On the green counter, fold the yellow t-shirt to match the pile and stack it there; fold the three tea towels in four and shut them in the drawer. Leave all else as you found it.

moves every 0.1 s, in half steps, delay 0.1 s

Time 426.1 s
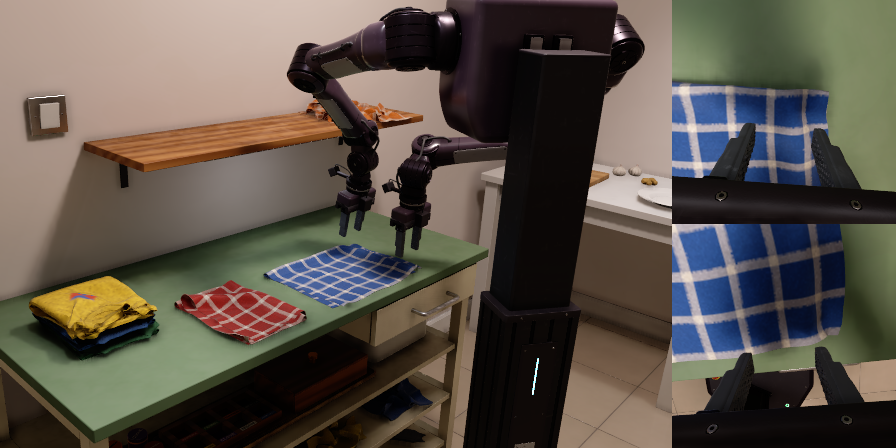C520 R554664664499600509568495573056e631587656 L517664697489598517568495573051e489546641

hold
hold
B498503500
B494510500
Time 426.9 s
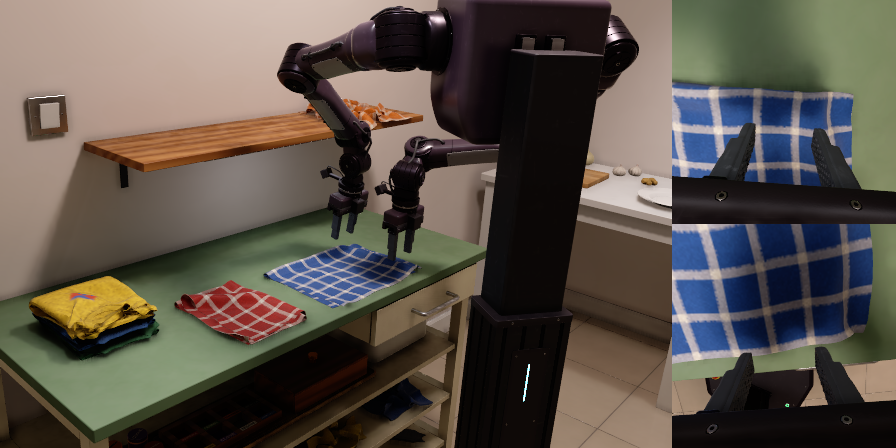C520 R546664656498600508568495573056e625587649 L510664690489598517568495573051e483546634

B469551500
B468553500
B468553500
B469550500
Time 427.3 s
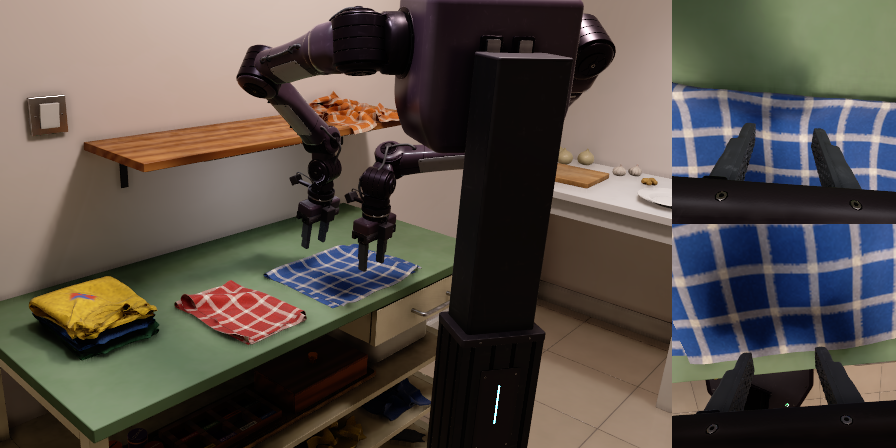C520 R527664636499600509568495573056e606587630 L490664670489598517568495573051e465546616

B472545500
B476539501
B481531500
B487521500
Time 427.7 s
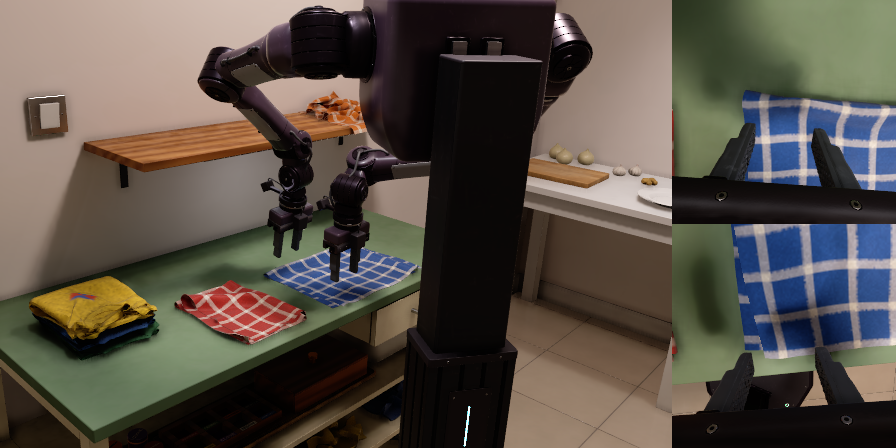C520 R511664620499600509568494573056e590587613 L474664653490598517568494573051e448546599

B494510500
hold
hold
hold
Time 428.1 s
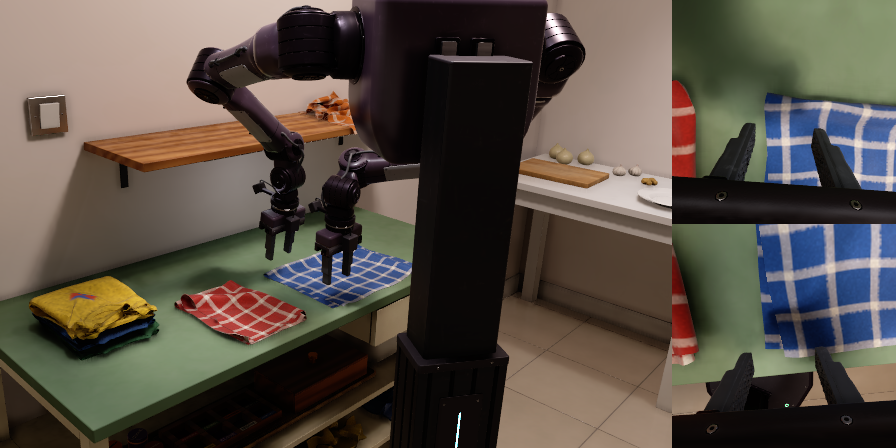C520 R508664617499600508568495573056e585587609 L471664651489598517568495573051e444546594

hold
hold
hold
hold
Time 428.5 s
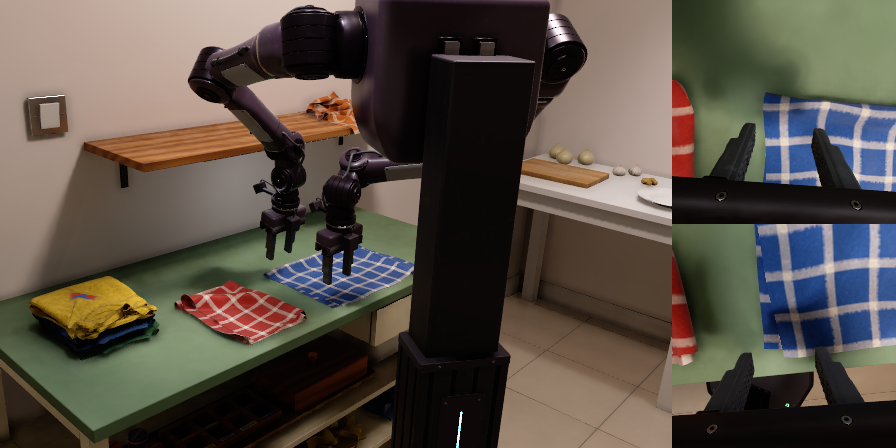C520 R508664617499600509568495573056e585587609 L471664650489598517568495573051e443546594

hold
R502508499500500500497 L501508497500500500497
R496520498 L497518495
R492532496 L493530493
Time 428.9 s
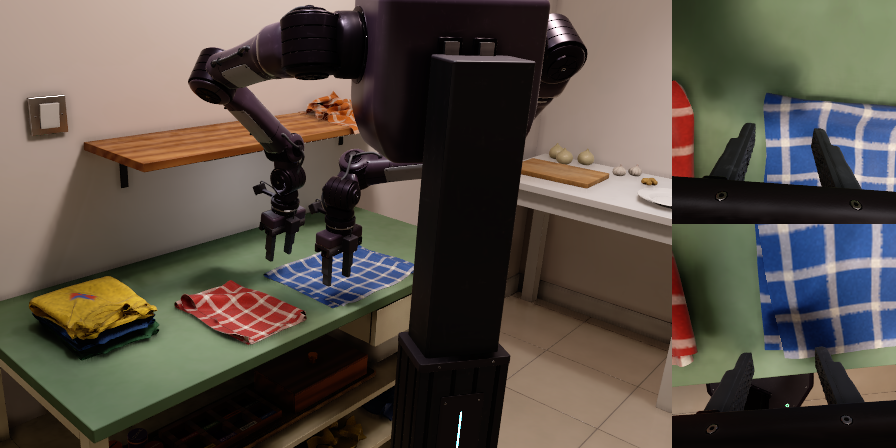C520 R507665617499600508568495573056e585587608 L471665650490598517568495573051e443546594

R492538496499500503500 L492538491498500501500
R494536499 L495538492
R497532499 L498532494
R499524498 L501524497
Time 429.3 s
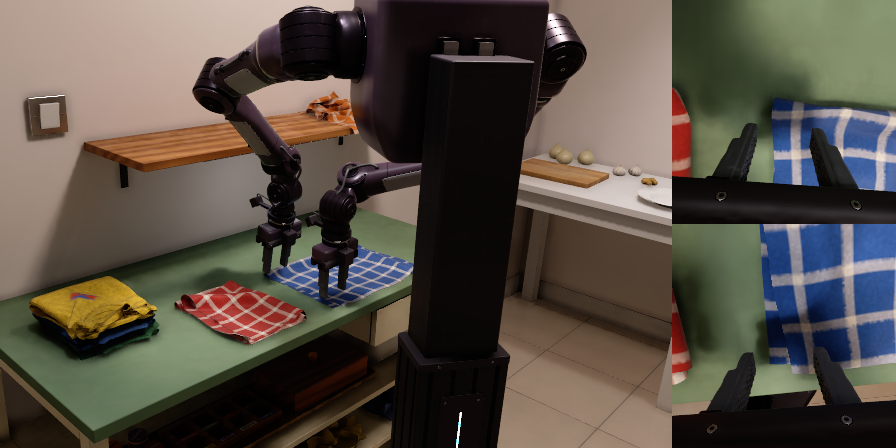C520 R505674616498600508568495573053e583586608 L469673649489598516568496573048e446551594

R503518498 L501516497501502502497
R503514498 L502512499
R503514498 L502512499
R502510499 L502512499
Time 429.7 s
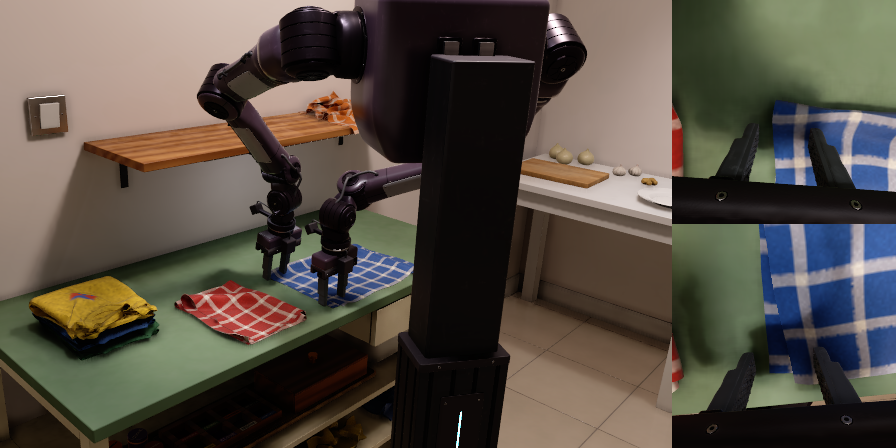C520 R505678616498600508568495573053e582586608 L469678649489598517568496573045e448554594

R502508499 L501510497
R502506499 L502504499
L502502499
R503502498
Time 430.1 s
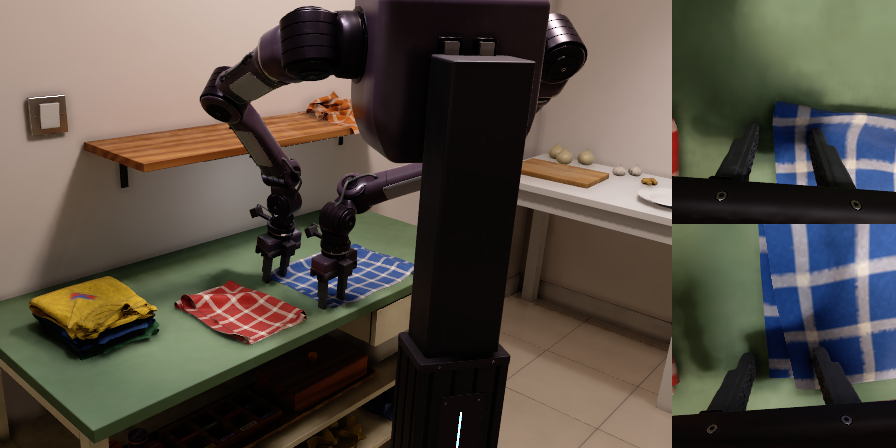C520 R505680616498600508568496573053e582586607 L469679649489598516568496573045e449555594

hold
hold
R504502499500500500495 L504502499500500500497
R506502501500500500490 L506502501
R507502503 L507502503
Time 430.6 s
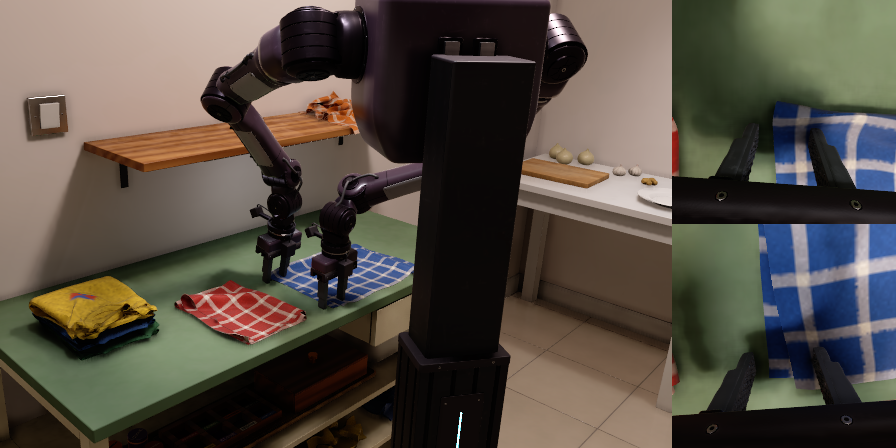C520 R505680616497600508568496573053e582586607 L469679649488598516568496573045e449556594

R508502504500500500490
R507502503 L507502503500500500492
R507502503500500500496 L507502503502500499488
R508502504 L506502501
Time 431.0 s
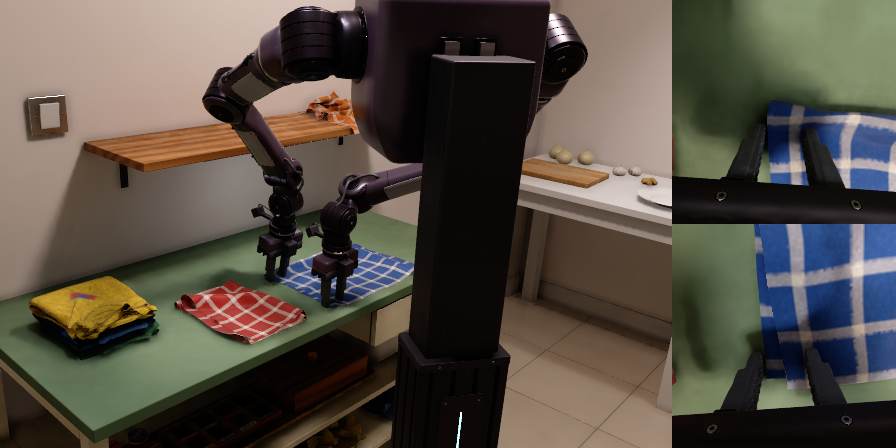C520 R506680617498600508568496573034e582586608 L470679650489598516568496573030e450556595

R508502504500500500495 L503502501500500500496
R511502505 L504502502
R508504504500500500495 L503502501498500501496
R508504504 L506502501
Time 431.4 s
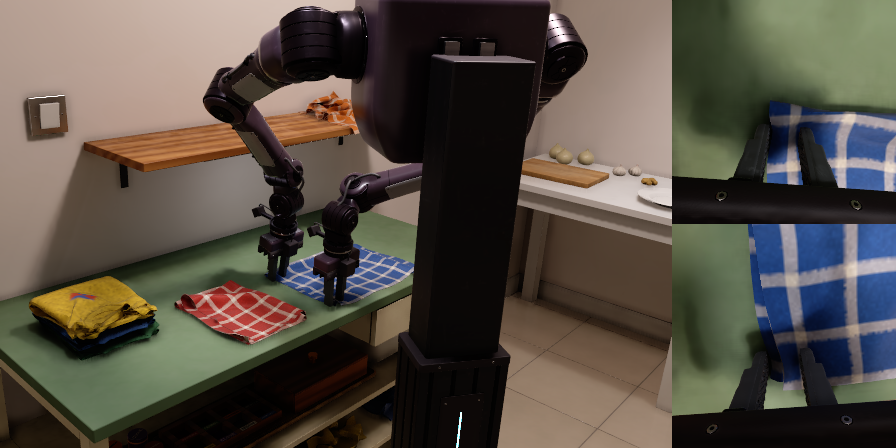C520 R507680618498600508568495573024e583586608 L470679651489598517568495573023e450556595

R507502503500500500496 L506502501500500500496
R508502504 L506502501
R508504504500500500495 L507502503500500500494
L508502504
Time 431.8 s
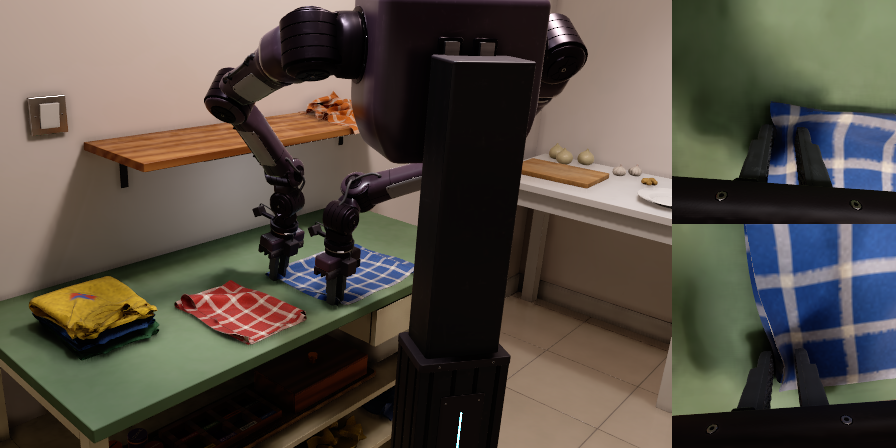C520 R508680619498600508568495574015e583586608 L470679651489598516568496573016e451556595

R508504504500502500493 L509504503500500500493
R512504507500502500493 L511504505500500500493
R511504505 L512504507
L512504507
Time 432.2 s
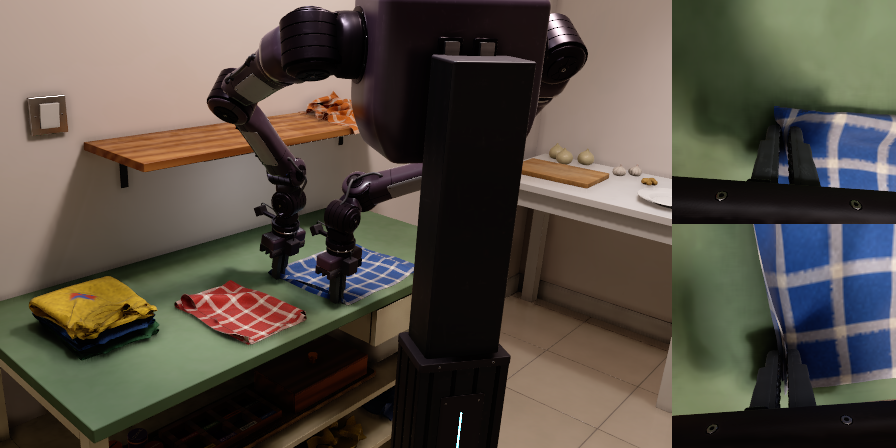C520 R508680620498600508568496573006e584586609 L471679651488598516568497573008e452556596

hold
hold
R508500502500500500500 L507500503
R507494503499500503500 L507496503500500500500
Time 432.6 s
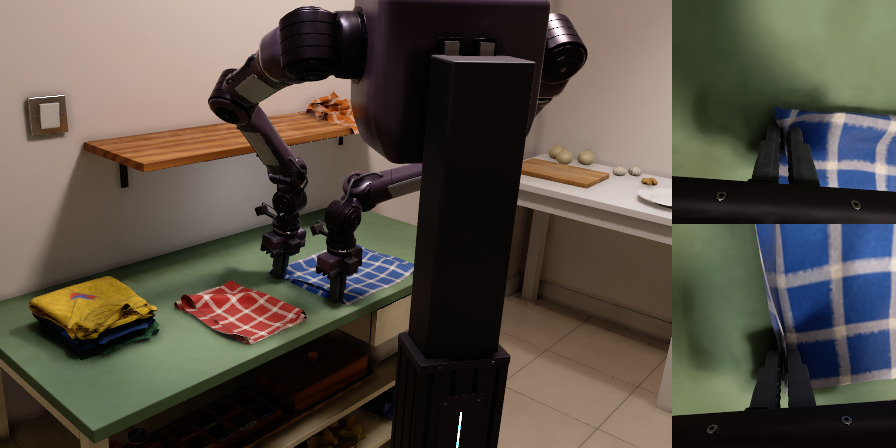C520 R508680620498600508568496573006e584586609 L471679652488598515568497573007e453557597

R506486501 L506488501
R503478498499500503495 L504478499500500500495
R501474494 L499474496498500501500
R501474494499500503500 L498474494
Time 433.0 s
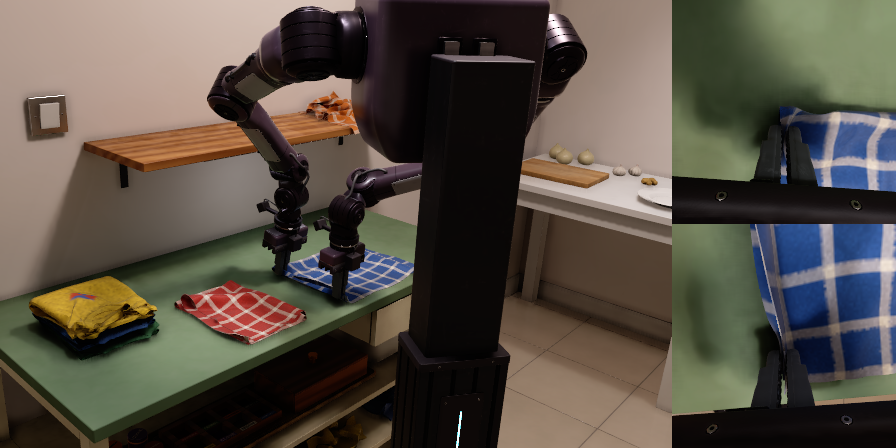C520 R509676621496600507568498573005e587586610 L472676653488598515568497573005e452555597

R499472496e504494509 L499472496499500503500
R499470496 L501468497
R499468496501500502500 L499466496
R498464494 L498464497499498503500e492478503
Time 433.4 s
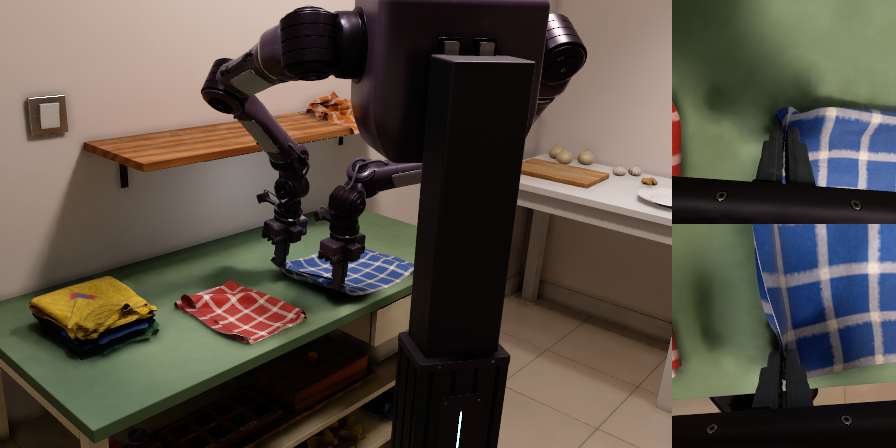C520 R509670620494600507568499573003e589586611 L471670652487598514568499573003e449552597

R498464494499498503500 L499464496e494476506
R498468494 L498466497
R501476494 L499474496
R499482496 L501482497499500503500
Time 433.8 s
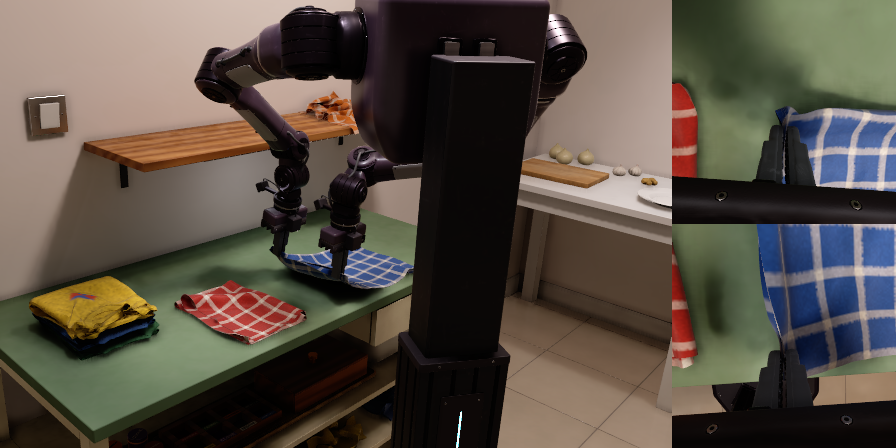C520 R508663619492599507568500574003e590586611 L471663651486598514568499573003e446546596

hold
L502496499
R503498498
hold
hold
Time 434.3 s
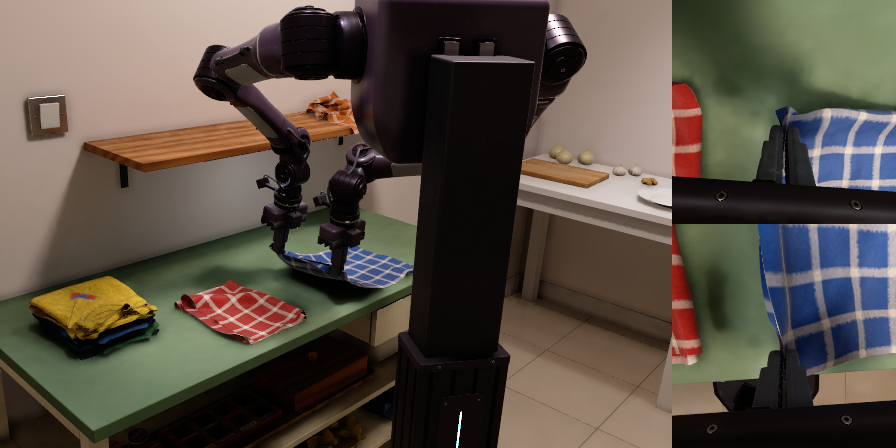C520 R508661619493599507568500574003e589586610 L471661651485598514568500573003e446545596

B498502500
B492512500
B484525500
B478534500
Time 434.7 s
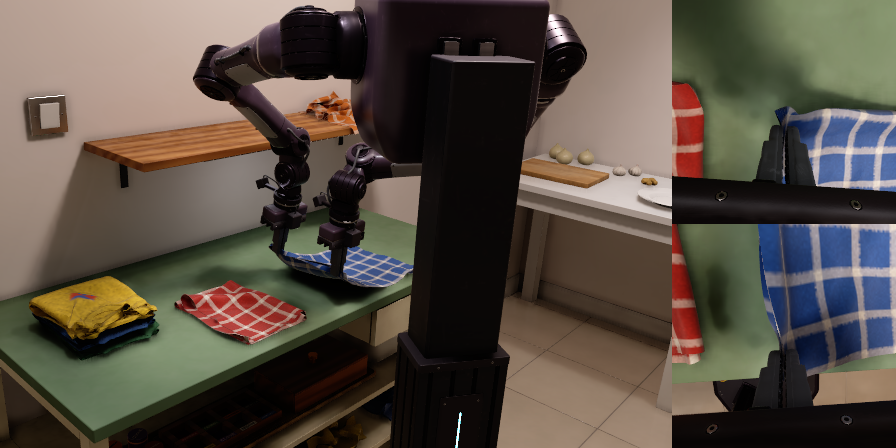C520 R507662617492599507568500574003e588586609 L470662650484598513568501573003e444545595

B477535500
L494498494502500499500 B481528501
B490515500
hold
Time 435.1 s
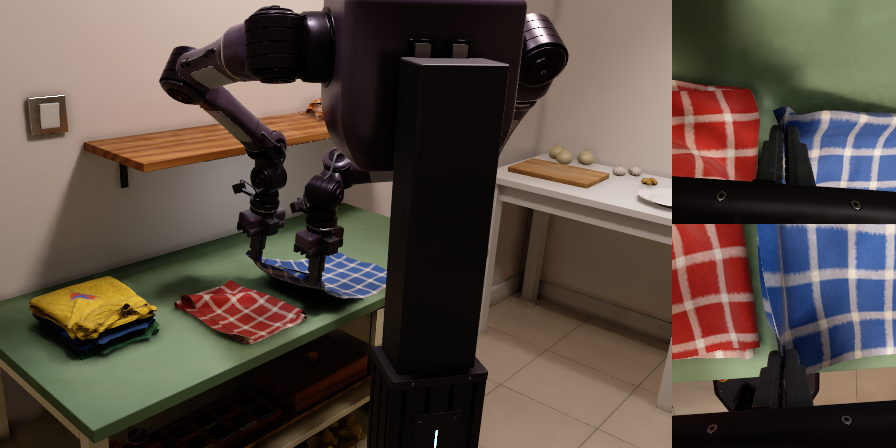C520 R493661603493599508568499574003e576586596 L456661635485598515568499573003e432545582

hold
hold
hold
hold
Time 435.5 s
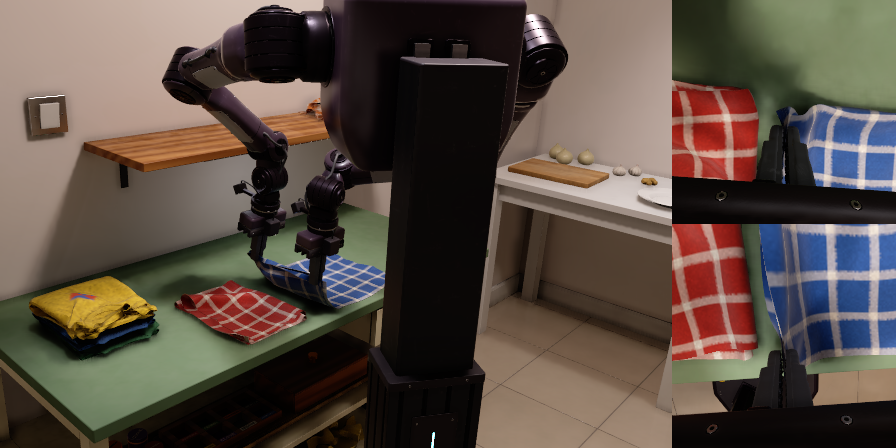C520 R496662605492599507568501573003e576586596 L459662638484598514568501573003e433545582

hold
hold
hold
hold
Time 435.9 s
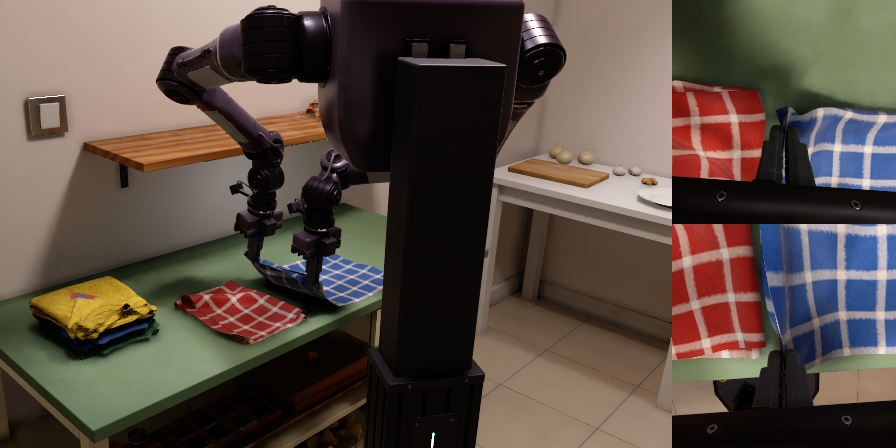C520 R494661603493599507568499574003e575586595 L456661636485598514568500573003e432545581

R504498499
R499498496
hold
hold
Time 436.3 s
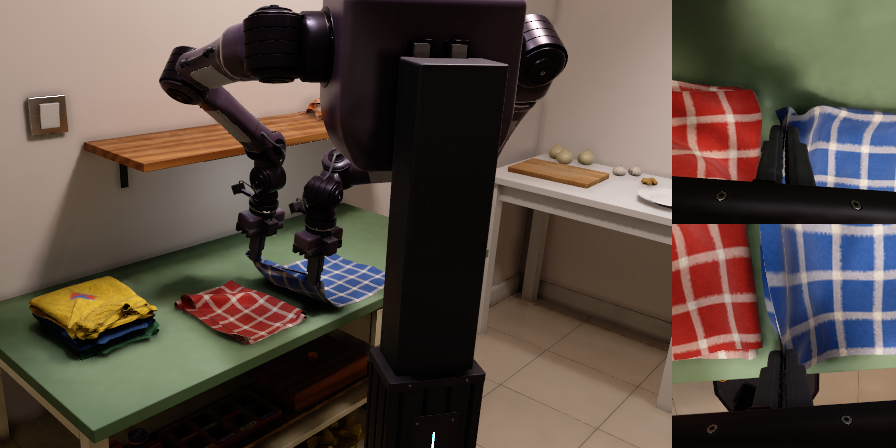C520 R494661604493599507568500574003e575586595 L457661637485598514568500573003e432545581

hold
L502498499
hold
hold
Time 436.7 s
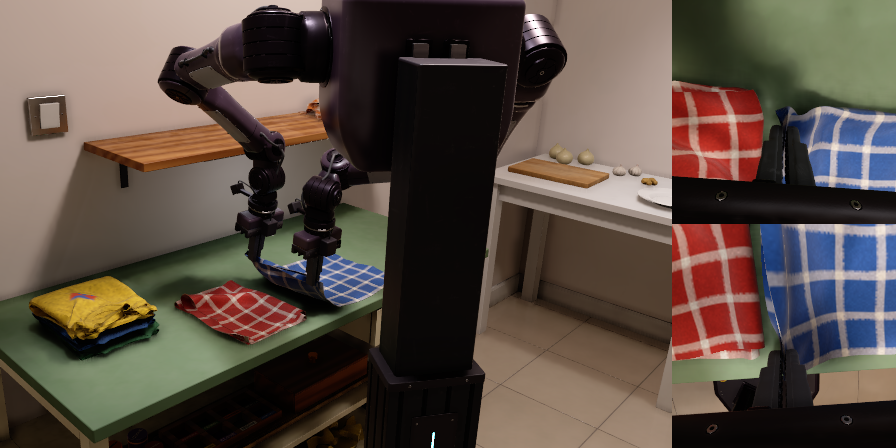C520 R494662603493599507568500574003e575586595 L457661636485598514568500573003e432545581

B500499500
B504493500
B511483500
B519472500
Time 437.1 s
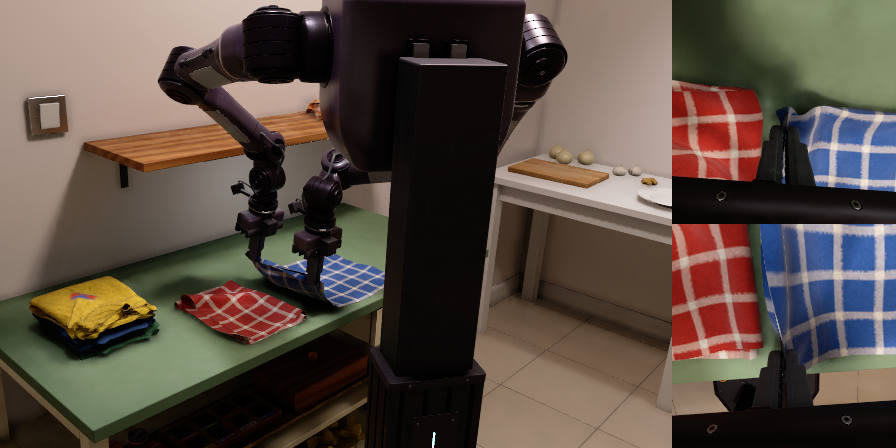C520 R494661604493599507568499574003e576586596 L457661637485598514568500573003e433545582

B525462500
B530455500
B532450499
B533449499
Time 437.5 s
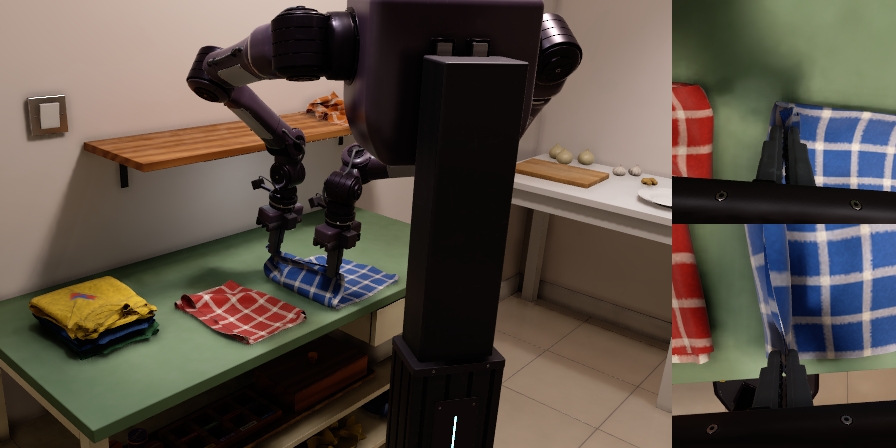C520 R508662618493599507568500574003e589586610 L470661651485598514568500573003e446545596

B532451500
B529455500
B525462500
B520470500
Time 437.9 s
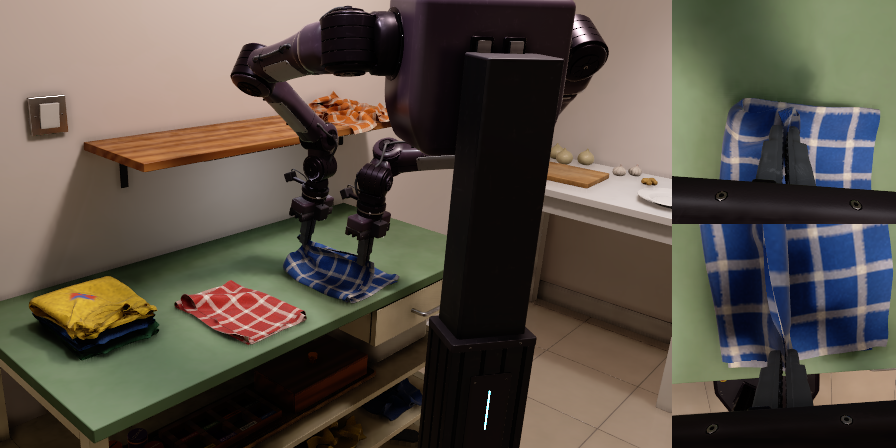C520 R525662637493599507568500574003e606586629 L489661670485598514568500573003e463545615

B513480500
hold
hold
hold
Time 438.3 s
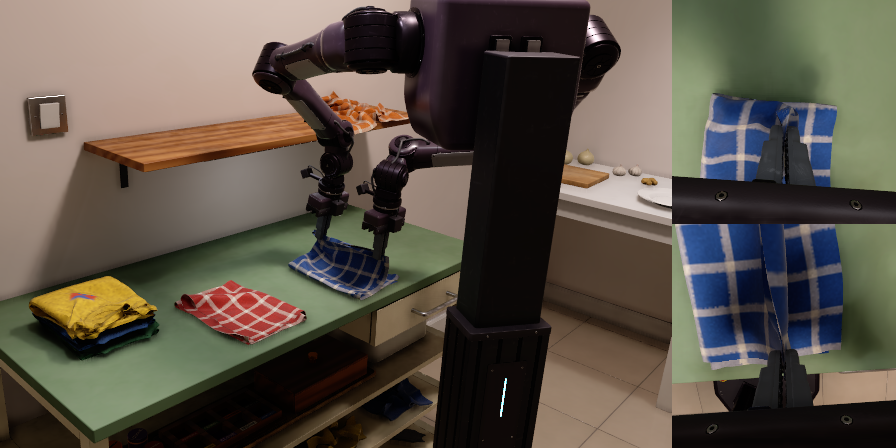C520 R534662646492599507568500573003e614586637 L497661679484598514568501573003e470545623

hold
R505500504
hold
hold
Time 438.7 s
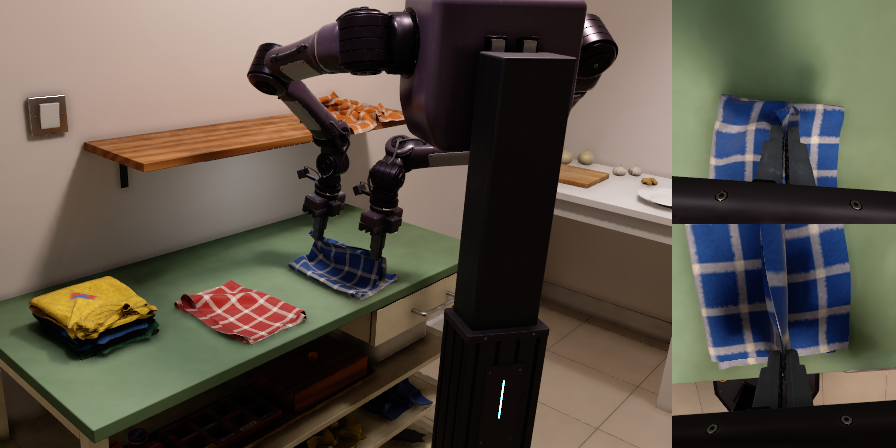C520 R532661644493599507568499574003e614586637 L495661677485598514568500573003e470545623

hold
hold
hold
hold
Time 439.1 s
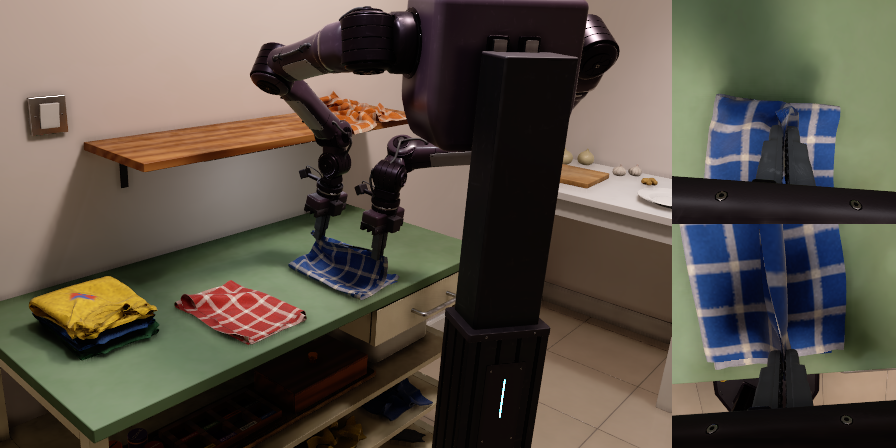C520 R533661645493599507568500573003e614586637 L496661678485598514568500573003e470545623

hold
hold
R510504508496500505500 L511504505498500504500
R517512515491500508500 L516510513494498506500
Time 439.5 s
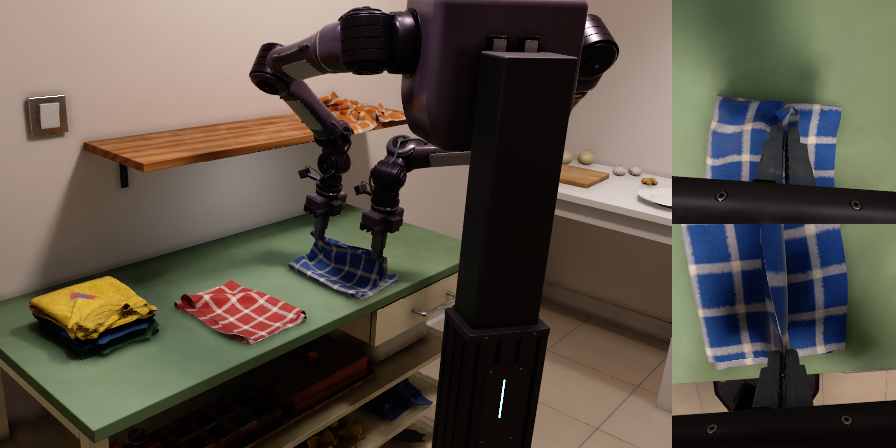C520 R532661645493599507568500574003e614586637 L495661678485598514568500573003e470545623

R524520522491500511500 L524516522494498506500
R526524526491498511500 L527522523494500506500
R522528522489498509500 L523526521494500506500
R517530518491500508500 L517528515494498506500
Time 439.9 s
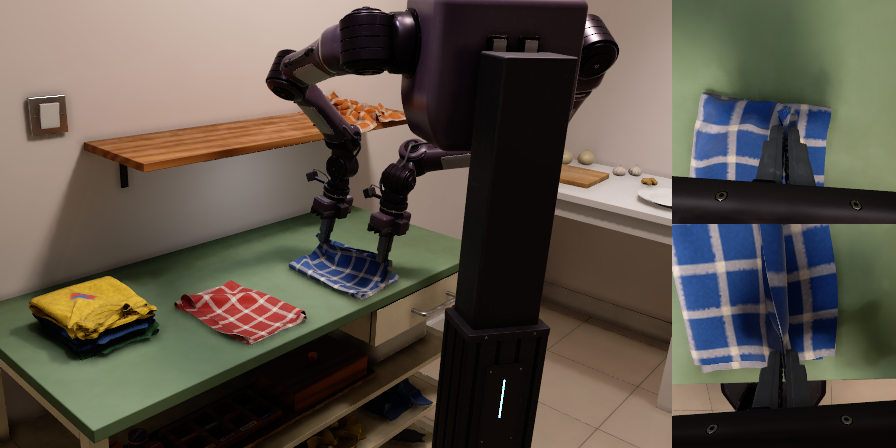C520 R537666650486599500567510574003e622586639 L500665682481598510567506574003e480549628

R514532515492500510500 L512528511494498506500
R515532512492500510500 L511528509494500506500
R510524508491500508500 L508522509496500505500
R509516506493500507500 L507514503496500505500
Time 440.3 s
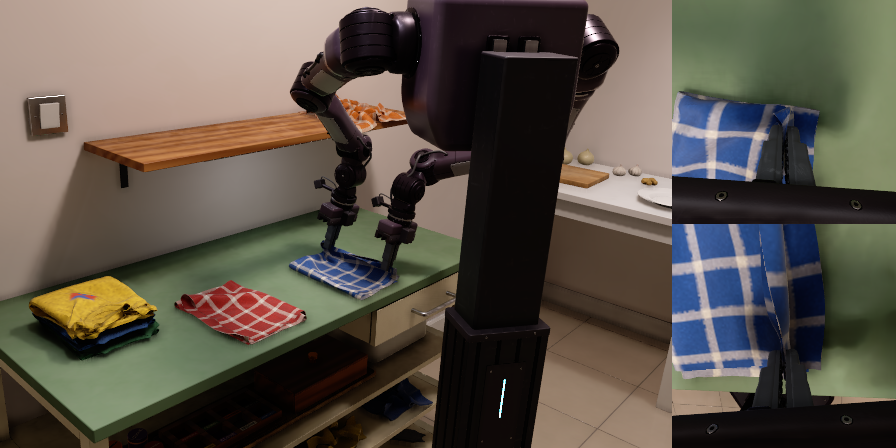C520 R540673653479598493566519573003e626586639 L503672686476597505566512574003e493556632

R504506502496500505500 L502506499
hold
hold
hold
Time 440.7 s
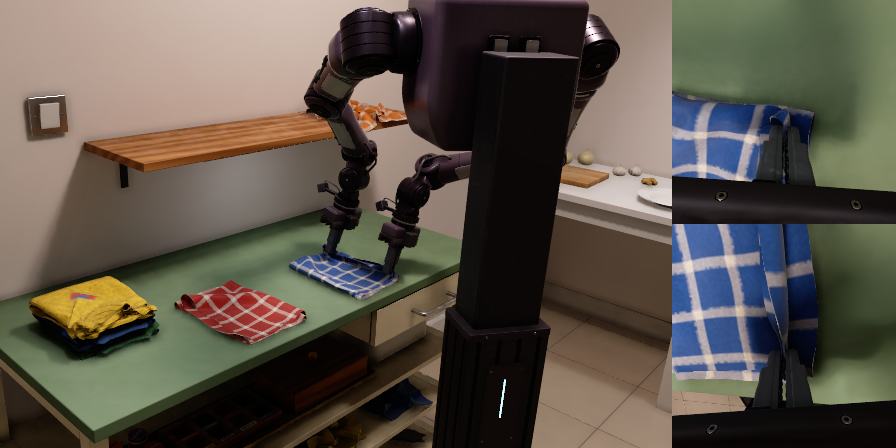C520 R541675655476596490565524572003e627586639 L503674687474597503566515574003e499558632

L501498497
hold
R503500501 L503498501
R504500502 L507500503502500499500
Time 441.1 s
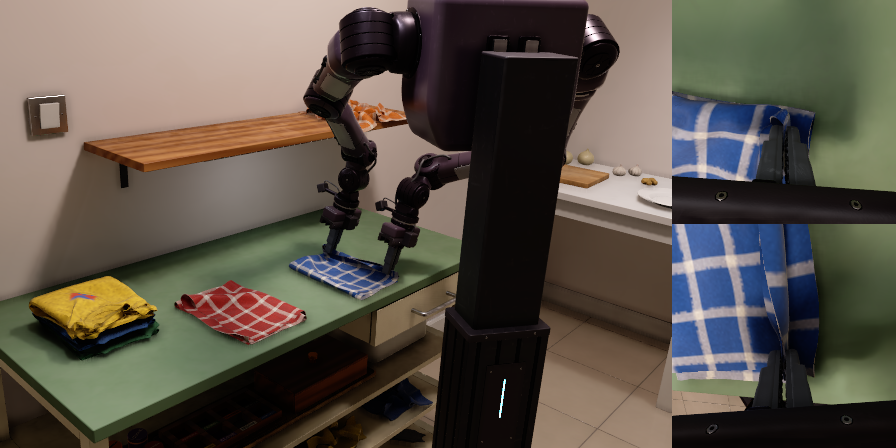C520 R541675654476597490565524572003e627586639 L503675687475597503566515574003e499558632

R506500501500500500510 L506502501503500498510
R504500499500500500505 L503500501502500499506
R502500499500500500509 L502498499502500499509
hold
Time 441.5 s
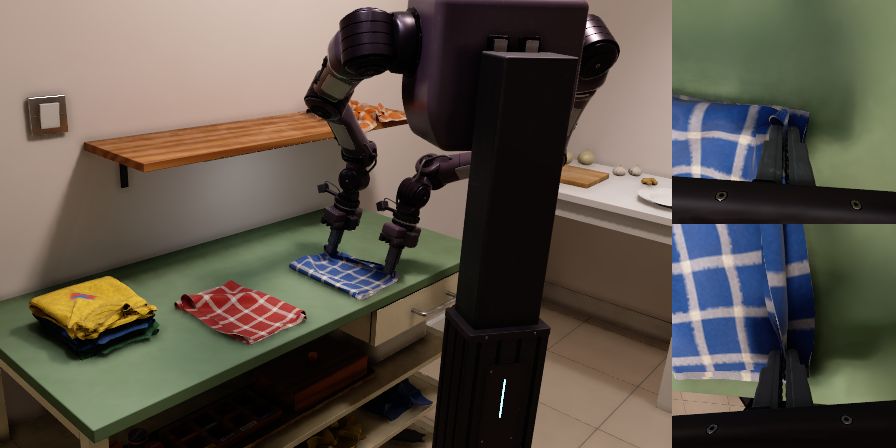C520 R541676655476597490565524572003e627586639 L504675688476597504566514574003e500559632

R502498499500500500510 L501498497502500499512
hold
R504498502 L502498499502500499500
R505498504 L507498503505502497500
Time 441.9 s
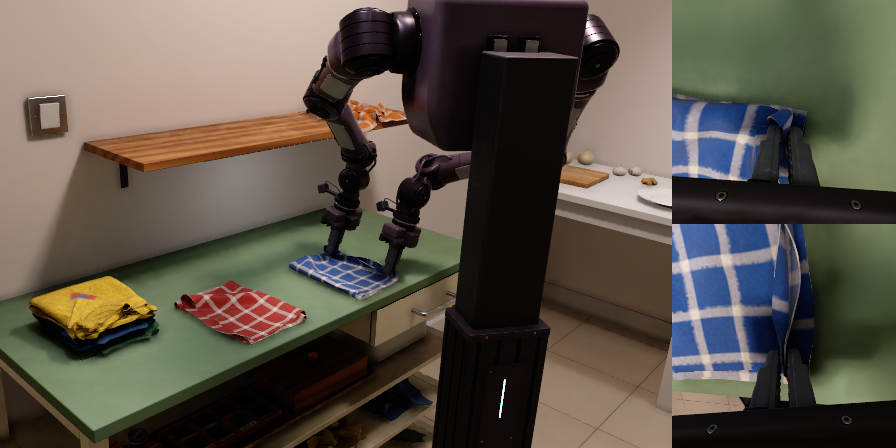C520 R541676655476597490565524572007e627586639 L505675688476597505566512574007e499559632

R509498506502500499500 L510498508506502494500
R512498511 L512498511506500494500
R516498513502500499500 L516498513506500494500
R516498513503500498500 L519498514507502496500
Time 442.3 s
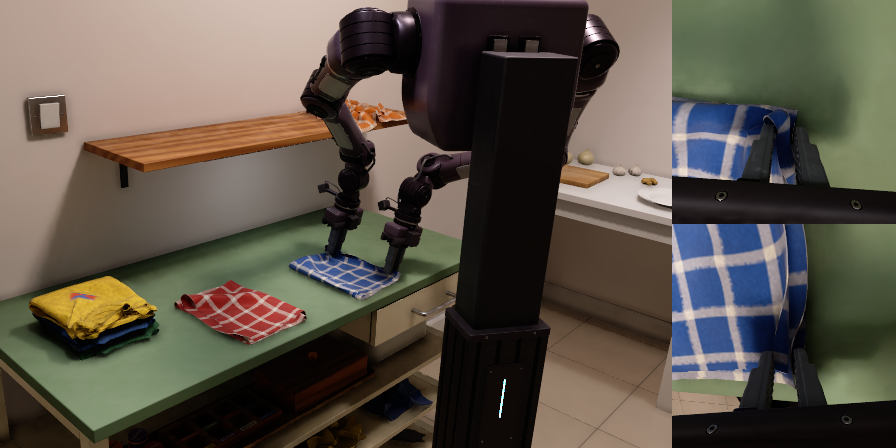C520 R543676657476597490565523572018e628586639 L506675690480598509567507574018e497558632

R515498512 L516498513507502496500
R512498511502500499500 L514498510506500494500
R511490509502500496500 L511490505506500494503
R512474507504500495503 L512474500506500494500
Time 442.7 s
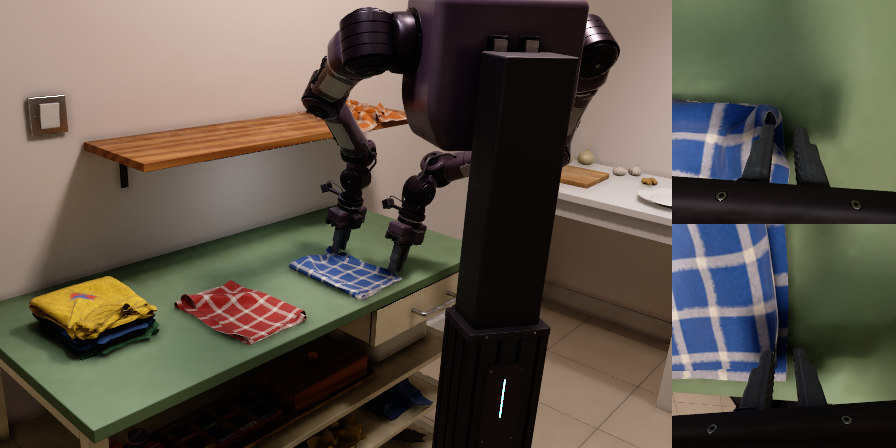C520 R546675660478597492566521572018e629585640 L510675694484598513568501574018e498559632

R512456504505500497504 L514456496507502493504
R516442502505500497500 L516440492508502495500
R513440498504500495506e511486517 L515440490507500496500
R510452501504500495500 L512450492506500494500
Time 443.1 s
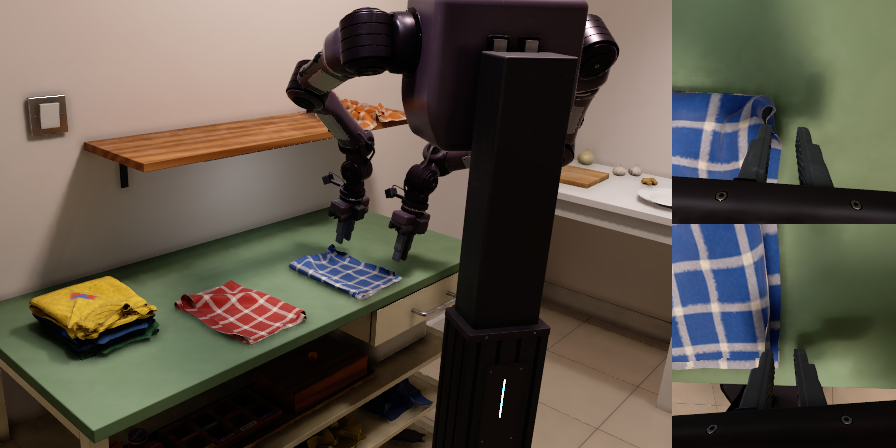C520 R549667662481598495566517573020e633584641 L513667693489598519568494573022e488553631

R506470501 L508468495506500494500
R502486499 Le497490502
L501498497500500500503
hold
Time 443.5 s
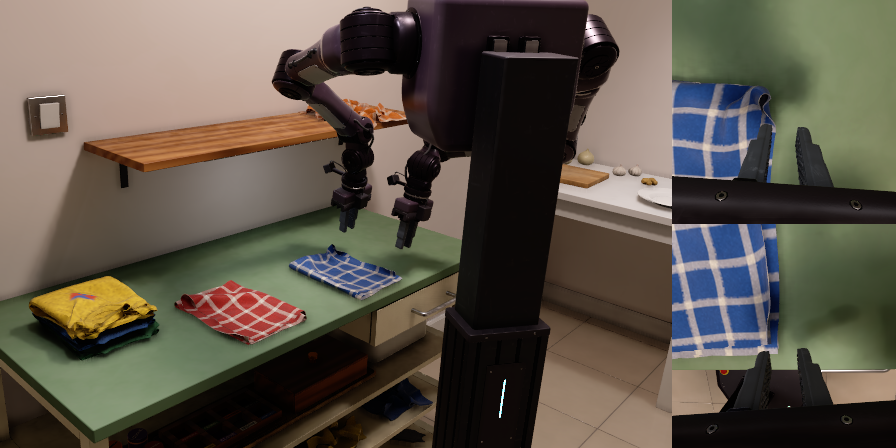C520 R550660662483598497566514573024e634582644 L514660692492597522568489573022e482548630

hold
L501498497
hold
hold
hold
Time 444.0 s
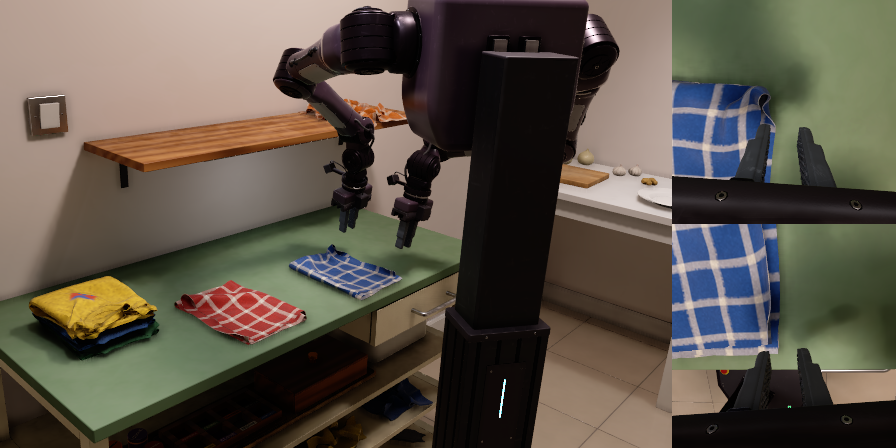C520 R550660662483598497566514573024e634582644 L515660692492597522568490573025e482548630

hold
hold
L499500498
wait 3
B500498501
B499493505
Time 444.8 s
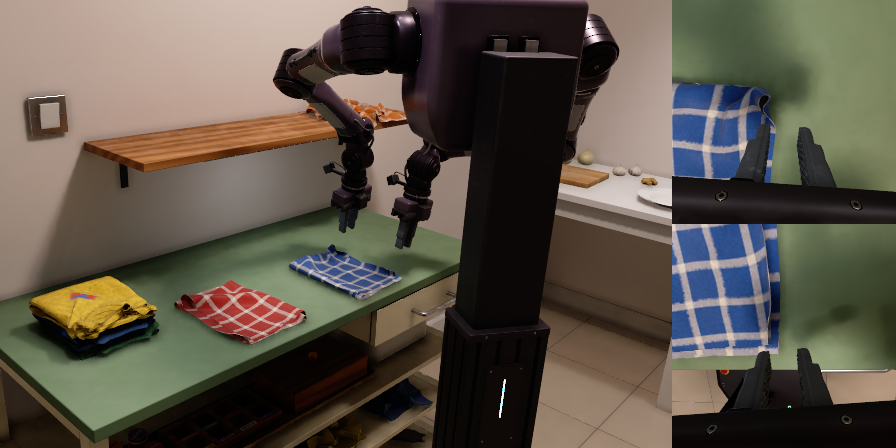C520 R550660662483598497566514573024e634582644 L514660693492597522568490573025e482548630

B498486510
B497478515
B497470520
B496463525
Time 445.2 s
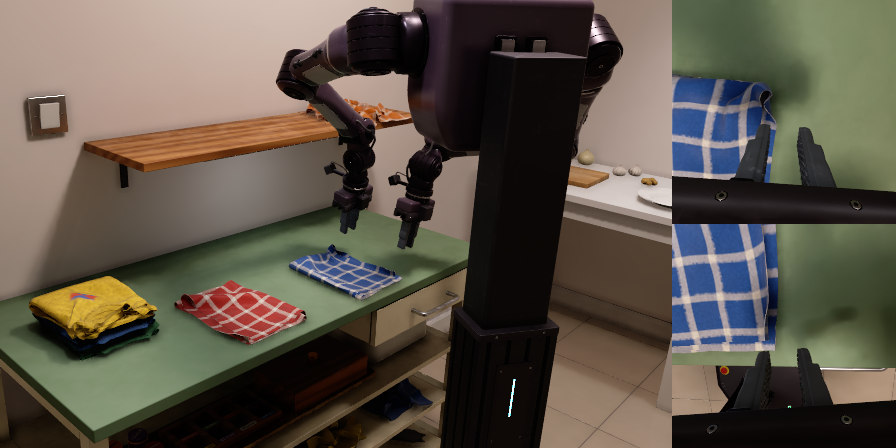C520 R552660662483598496564514575024e637582646 L516660691491597522566489574025e486548628

B496457529
B496452533
B495447537
B495443540
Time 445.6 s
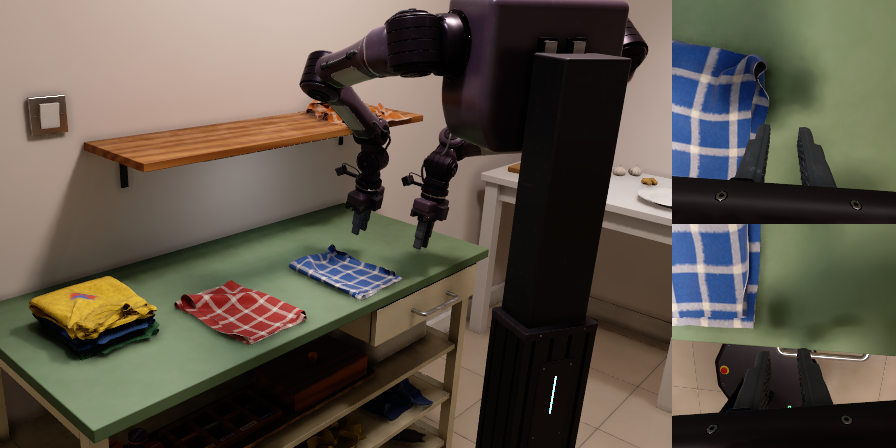C520 R563660663483598495558514581024e648582654 L524660689489597521559490580025e499548623

B495440542
B494437543
R502500499 B494436544
B495435545
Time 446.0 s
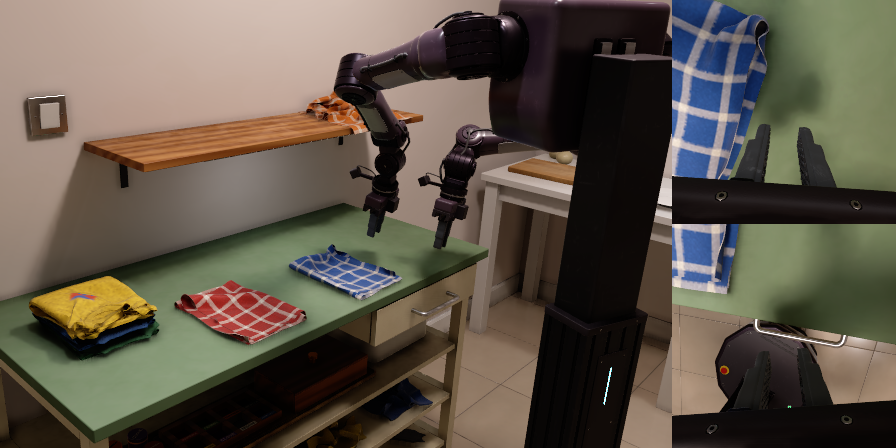C520 R576660665484598493547514587024e662582667 L534660686487597519549489587025e518548618

B495435545
B494437544
B494439542
B495442540
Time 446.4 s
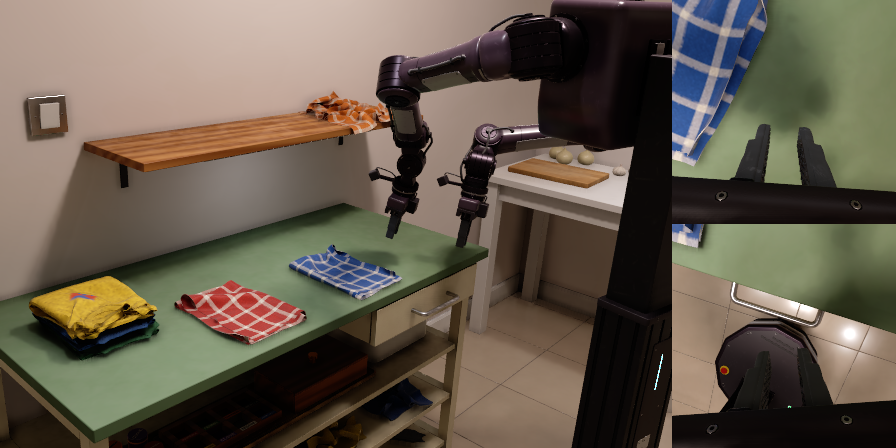C520 R591660670485598490534514593024e675582684 L546660685484597517536490593025e540548615

B495446537
B495450534
B496455531
R501498497 L501498497 B496462527
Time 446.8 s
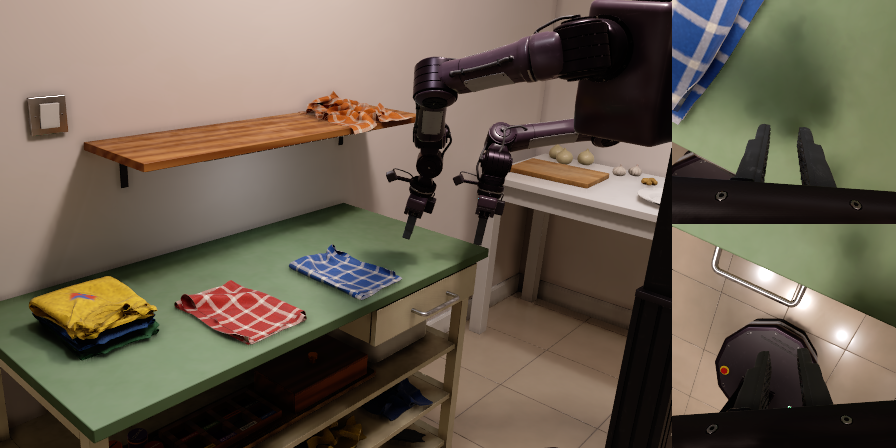C520 R603660675486598489523514596024e685582699 L557660685482597515525490596025e558548615

B497469522
B497475517
B498482512
B499490507
